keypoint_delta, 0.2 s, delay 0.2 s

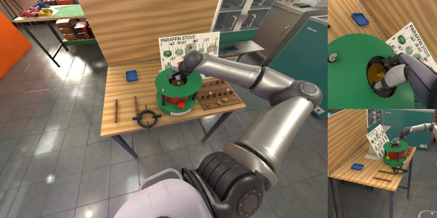R 69 399 454, 0 100 0, -24 0 97, 74, tips 12 0 106, 17 89 104, 4 85 106, -10 87 103. Base. Head -22 55. Camera 560, 0 82 57, 100 0 0

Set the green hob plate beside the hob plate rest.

R501493499502500494497500506t504463482i500500500m498530488r498515494 B500500500 E500500
